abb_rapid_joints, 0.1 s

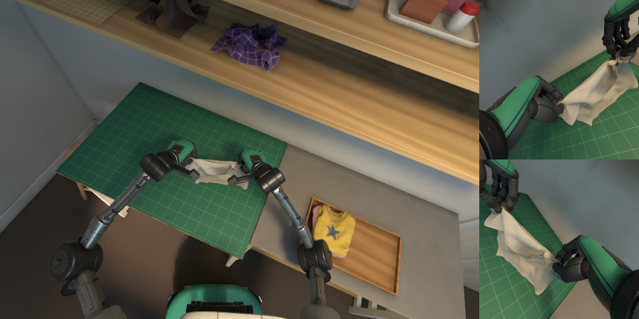R joints 69 17 -36 98 32 -92 32, 601 -40 246, 15 11 -98, 96 22 17, 0, tips 16 45 121, 20 60 125, 4 59 124, -13 54 122, -27 56 109. L joints 79 44 -49 98 61 -74 29, 613 148 249, 14 -13 -98, -94 29 -17, 0, tips 15 -45 122, 22 -57 126, 3 -58 125, -13 -52 121, -27 -54 109. Torso joints 229. Base. Camera 209 53 1007, 48 -9 -87, 2 -99 12
T_ROB_R: MoveAbsJ [68.7,16.8,-35.9,98.4,32.5,-92.4,32.3], vmax, fine, tool0;
T_ROB_R: g_MoveTo 0.0;
T_ROB_R: Set_thumb [16.2,45.4,121.1];
T_ROB_R: Set_index [20.5,60.1,125.3];
T_ROB_R: Set_middle [4.2,58.6,124.4];
T_ROB_R: Set_ring [-12.6,54.2,121.7];
T_ROB_R: Set_little [-27.1,56.3,109.2];
T_ROB_L: MoveAbsJ [79.3,44.3,-49.5,98.5,60.8,-74.4,28.8], vmax, fine, tool0;
T_ROB_L: g_MoveTo 0.0;
T_ROB_L: Set_thumb [15.0,-45.0,121.5];
T_ROB_L: Set_index [21.8,-57.3,125.6];
T_ROB_L: Set_middle [3.3,-57.8,125.1];
T_ROB_L: Set_ring [-12.7,-52.0,121.4];
T_ROB_L: Set_little [-27.4,-53.5,109.5];
Set_torso [228.6];
Set_base [0.0,0.0,0.0];

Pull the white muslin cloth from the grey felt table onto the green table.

T_ROB_R: MoveAbsJ [66.8,17.8,-35.7,103.3,30.5,-96.1,37.4], vmax, fine, tool0;
T_ROB_R: Set_thumb [17.4,60.6,113.9];
T_ROB_R: Set_index [20.2,46.9,120.6];
T_ROB_R: Set_middle [4.5,53.8,122.1];
T_ROB_R: Set_ring [-12.6,54.1,121.7];
T_ROB_R: Set_little [-27.2,56.2,109.2];
T_ROB_L: MoveAbsJ [77.7,46.1,-48.7,102.8,61.0,-75.4,32.7], vmax, fine, tool0;
T_ROB_L: Set_thumb [17.6,-62.1,113.5];
T_ROB_L: Set_index [19.7,-43.1,119.9];
T_ROB_L: Set_middle [4.2,-51.7,122.5];
